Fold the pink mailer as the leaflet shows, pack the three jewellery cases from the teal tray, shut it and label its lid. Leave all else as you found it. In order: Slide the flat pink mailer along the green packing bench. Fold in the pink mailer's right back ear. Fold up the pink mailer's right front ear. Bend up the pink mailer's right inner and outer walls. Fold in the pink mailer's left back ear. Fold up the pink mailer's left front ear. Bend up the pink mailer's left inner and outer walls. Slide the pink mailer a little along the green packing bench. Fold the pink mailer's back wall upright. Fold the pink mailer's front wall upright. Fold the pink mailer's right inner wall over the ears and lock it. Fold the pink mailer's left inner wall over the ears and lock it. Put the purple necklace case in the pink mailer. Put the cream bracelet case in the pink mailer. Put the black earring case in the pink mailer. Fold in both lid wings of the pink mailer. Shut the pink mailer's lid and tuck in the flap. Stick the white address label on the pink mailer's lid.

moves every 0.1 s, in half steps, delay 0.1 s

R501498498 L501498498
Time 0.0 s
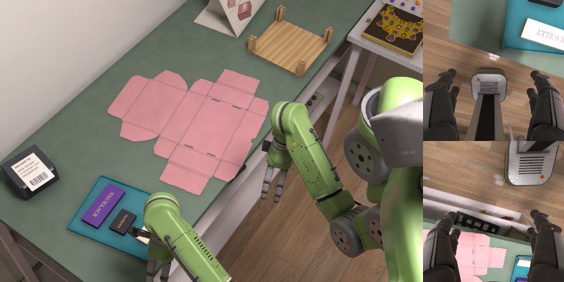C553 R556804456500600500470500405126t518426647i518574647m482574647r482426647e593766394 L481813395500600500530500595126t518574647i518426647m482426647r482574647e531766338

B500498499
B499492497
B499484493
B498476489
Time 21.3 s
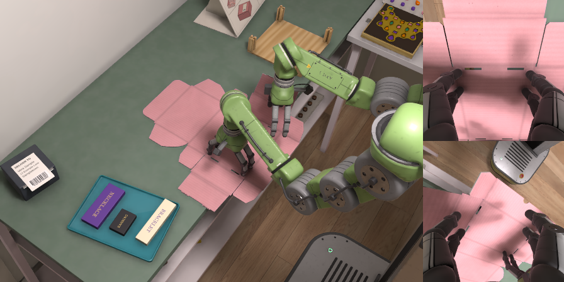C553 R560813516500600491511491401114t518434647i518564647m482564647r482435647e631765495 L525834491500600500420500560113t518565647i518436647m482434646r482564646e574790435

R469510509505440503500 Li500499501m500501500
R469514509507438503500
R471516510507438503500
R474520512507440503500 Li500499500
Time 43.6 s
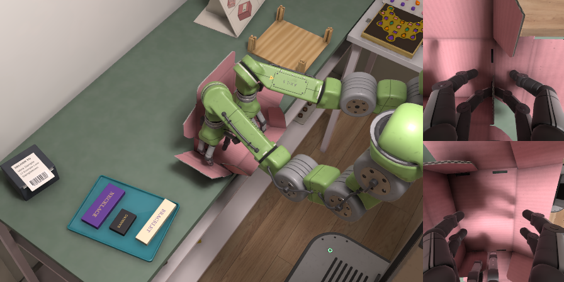C553 R537821513498600501581503441095t519445647i518555647m482555646r482443647e615763495 L512825491499600501441500419055t518535647i518465647m482493645r482507645e566779438

R529476463515500520500t500504500i500488500m500487500r500511500
R528478465517498524500t500504500i500488500m500487500r500511500
R527482462519498525500t500507500i500488500m500488500r500511500
R526482459518500527500t500508500i500489500m500495500r500512500
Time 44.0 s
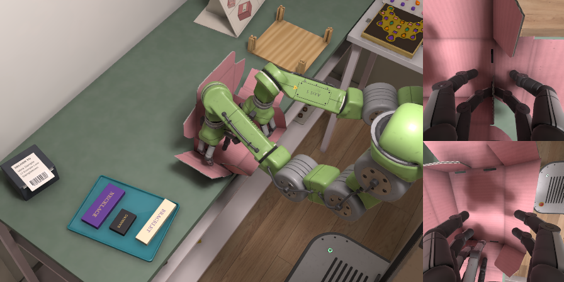C553 R542816506481597513579523444075t519451647i518541647m482539646r482456647e632769488 L512825491499600501441500419055t518535647i518465647m482493645r482507645e566779438

R524486458518500527500t500509500i500495500m500495500r500510500
R524490458518500527500t500509500i500496500m500496500r500505500
R524492460519498525500i500499500m500499500r500501500
R522494459519498525500t500508499i500486497m500487498r500513497
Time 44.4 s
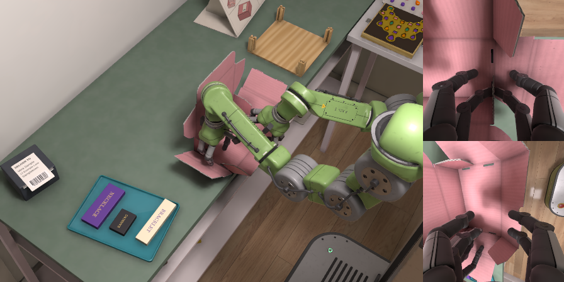C553 R547813497463589526572546448056t519462647i518534647m482533646r482466647e647774485 L512825491499600501441500419055t518535647i518465647m482493645r482507645e566779438

R519500460518500527500t500502500i500499500m500499500r500502500
R517504459518500527500t500504499i500496499m500495499r500505499
R515508463518498527500t500502500i500505501m500505501r500495501
R512512466518498527500
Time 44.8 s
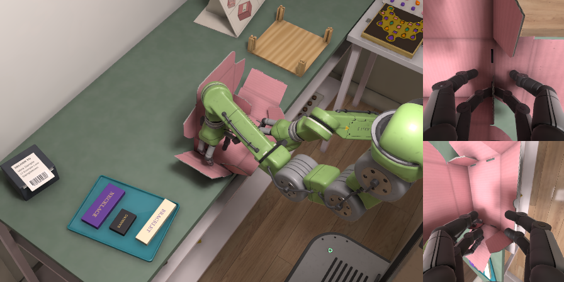C553 R550812489446576538562566457046t519467646i518528646m482528646r482472646e658778486 L512825492499600500441500419055t518535647i518465647m482493645r482507645e566779438

R510516469518498527500
R508520470518500527500
R502528472517500524500
R498536477515498520500
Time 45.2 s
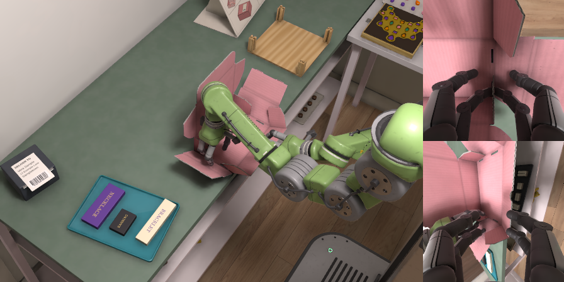C553 R552815483433558546548582467047t519468646i518531646m482532647r482468647e662782489 L512825492499600500441500419055t518535647i518465647m482493645r482507645e566779438

R491544491507498512500
R484548506
R470538521
R462520528500500500500e490508493 Le498490499
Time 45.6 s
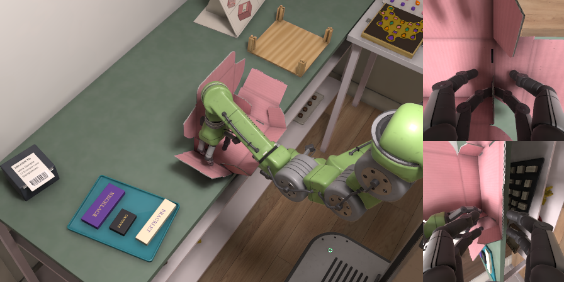C553 R549824482429550549542586472047t519468646i518531646m482532647r482468647e660785488 L512825492499600501441500419055t518535647i518465647m482493645r482507645e566779438

R467490522
R478466514
R477460516
R473464520m500499500
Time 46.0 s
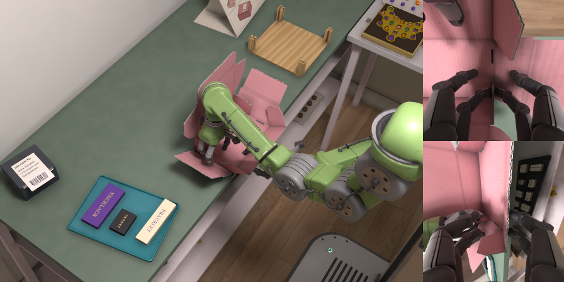C553 R542822487429550549542586472049t519468646i518533646m482533647r482468647e657785486 L512825492499600500441500419055t518535647i518465647m482493645r482507645e566778438

R465472523
R465484523m500497500
R472490517i500497500
R482494509m500496500
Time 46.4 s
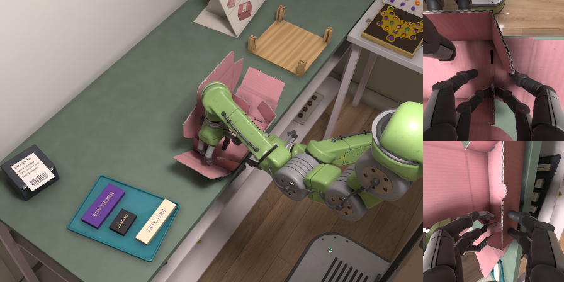C553 R536818492429551549542586472050t519468646i518534646m482535647r482468647e653784485 L511825492499600500441500419055t518535647i518465647m482494645r482508646e566778438

R491496505i500496500m500494499
hold
Ri500495500m500493499
Rm500493500
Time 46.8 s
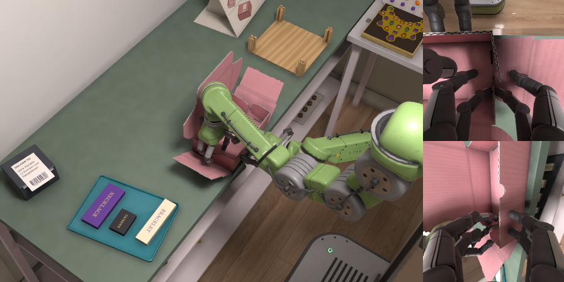C553 R534817493429551548542586472049t519468646i518533647m482535646r482468647e653784485 L511825492499600500441500419055t518535647i518465647m482494645r482508646e566778438

Rm500493500 Lt500491500i500509500m500503499r500495498
Rm500492500 Lt500484502i500509502m500504498r500492497
Lt500483501i500511501m500506497r500489495
Rm500492499 Lt500482499i500511500m500509495r500486493
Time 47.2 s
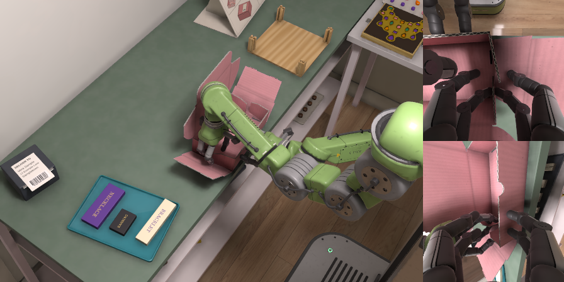C553 R534817493429551548542586472046t519468646i518530647m482533647r482468647e653784485 L512826491499600500441500419037t518524648i518472648m482493645r482508646e566778438

Ri500501500 Lt500483496i500513498m500511494r500485492
Ri500502500 Li500513498m500513493r500484492
Lt500493498i500513498m500515493
Li500512498
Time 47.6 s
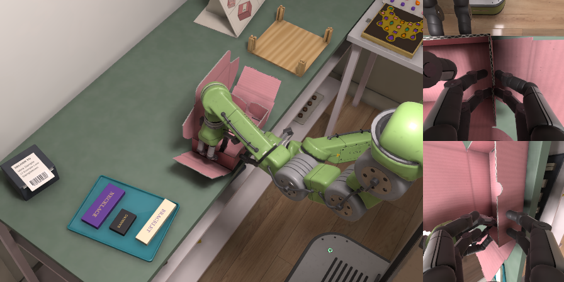C553 R534817493429551548542586472047t519468646i518531647m482532646r482468647e653784485 L512826491499600500441500419004t518506645i518486646m482493645r482507645e566778438

hold
Li500509497m500503500r500496499
Lt500496499i500513494m500505499r500494498
Lt500494498i500516492m500508498r500491497
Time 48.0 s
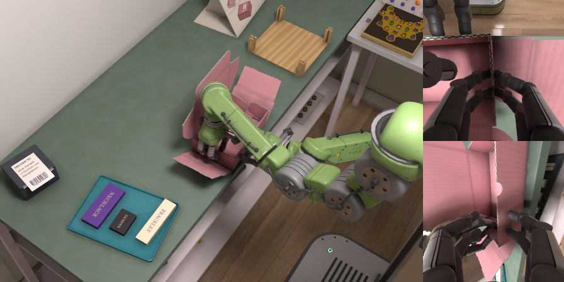C553 R534817493429551548542586472047t519468646i518532647m482532646r482468647e653784485 L512826492499600500441500419000t518507646i518491646m482493645r482508646e566778438

Lt500491497i500516492m500511496r500488495
Rt500502500i500497500m500497500r500503500 Lt500489496m500513495r500485493
R498498499t500503500i500494499m500493499r500506499 L504504497503500504500t500487494i500516492m500514493r500484492
R505494503497502501500t500505499i500491498m500490498r500509498 L504506497506500510500
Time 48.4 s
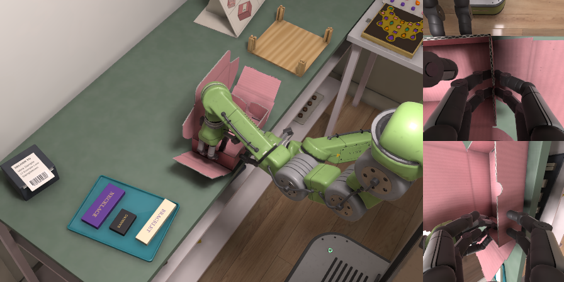C553 R534817493429551548542586472044t519470646i518530647m482532647r482470646e653784485 L512826492498600501441500419000t518506646i518492646m482494646r482508646e567779438

R538480518487510498500t500504499m500490498 L505506498508500511500
R571464536473520496500t500500501i500502501m500498500r500498501 L506506496507500512500
R582460555457530493500 L506506496507500512500
R574458569447538490500i500505501 L505506498507500512500
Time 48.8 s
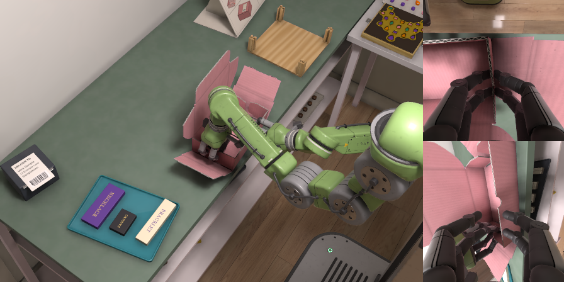C553 R546811500436562546540578451039t519472647i518527646m482527646r482473646e661781487 L512826491489599507442499419000t519505646i518492646m482494646r482508646e571783434

R565458582443540486500 L503506499506500510500
R559460590443540486500 L501506498504500506500
R554462601442540488500 L499506497503500504500
R547466609442540488500
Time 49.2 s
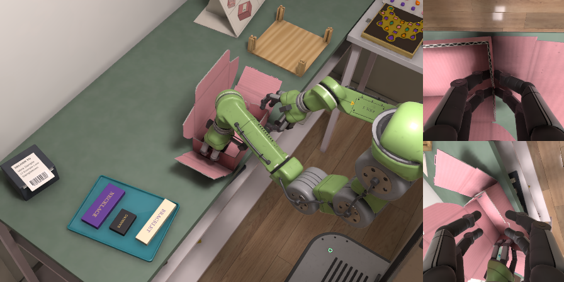C553 R557805516452581534528551418042t519471647i518529646m482529646r482472647e661777486 L512826491485598510442499419000t519505646i518492646m482494646r482508646e573784432

R540474615443540486500
R533482616443540486500
R524490616443540486500
R516498614444540487500
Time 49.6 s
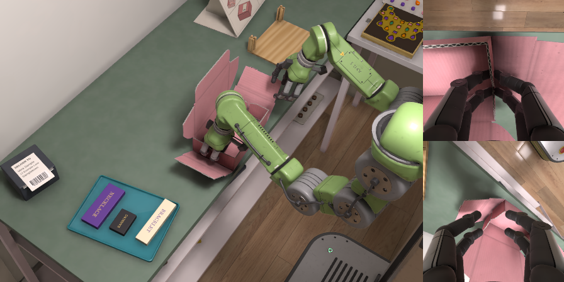C553 R566800542468595503501503400042t519471647i518529646m482529646r482471647e643769497 L512826491484598511442500419000t519505646i518492646m482494646r482508646e574785431

R508508608443540488500
R502520598443540488500
R495532589446540487500
R490546577448538488500
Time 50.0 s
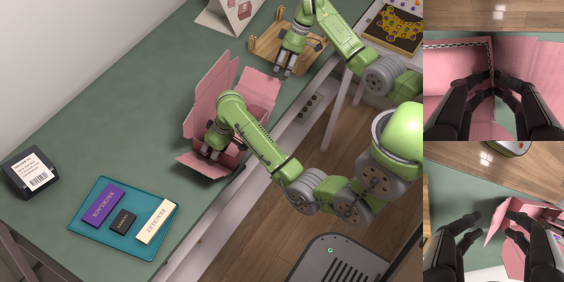C553 R566804563473592471471463412042t519471647i518529646m482529646r482471647e630760521 L512826491484598511442499419000t519505646i518492646m482494645r482508646e574785431

R488568558458530491500
R487582540471522495500
R491558518486512498500
R495522502
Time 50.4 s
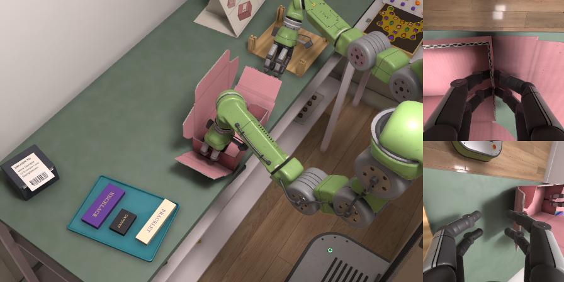C553 R564818573471583453456445430042t519471647i518529646m482529646r482471647e624759537 L512826492484598510442499419000t519505646i518492646m482494645r482508646e574785431

hold
hold
hold
hold
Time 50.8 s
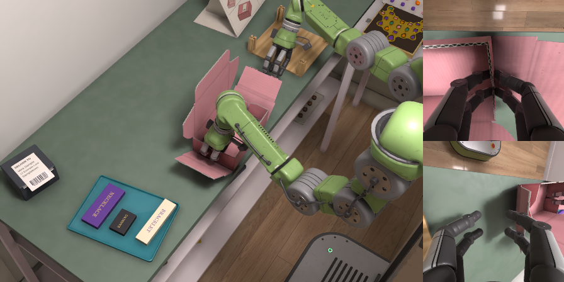C553 R564818572471584454455445429042t519471647i518529646m482529646r482471647e624759537 L512826491484598511442499419000t519505646i518492646m482494645r482508646e574785431

hold
R500502496
hold
hold
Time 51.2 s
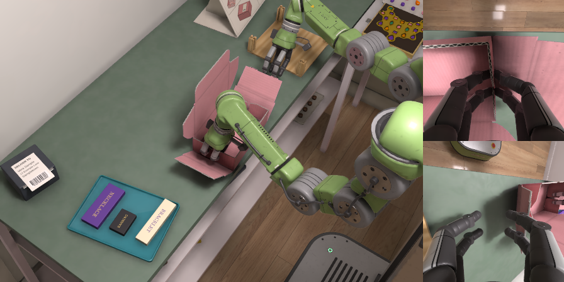C553 R564819572471584454455446429042t519471647i518529646m482529646r482471647e624760536 L512826491484598510442499419000t519505646i518492646m482494645r482508646e574785431

hold
R480486482504498497500 L501504498501500503500
R462474464506496496500
R459464451510496494500 L500504496501502503500
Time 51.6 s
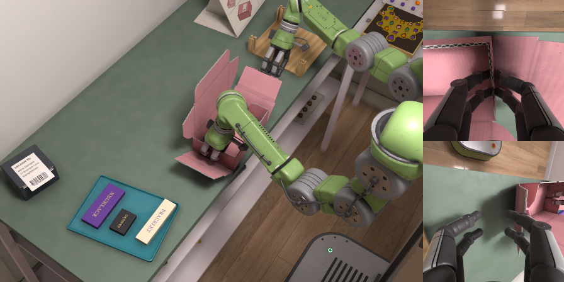C553 R560816569473585455456448427042t519471647i518529646m482529646r482471647e622759534 L512826492483598511442499419000t519505646i518492646m482494645r482508646e574785431

R464460445512498493500 L500504496503502504500
R467460440512500493500 L500504496503500504500
R466466437512500493500 L501504498
R464474436512500493500 L501504498501500503500
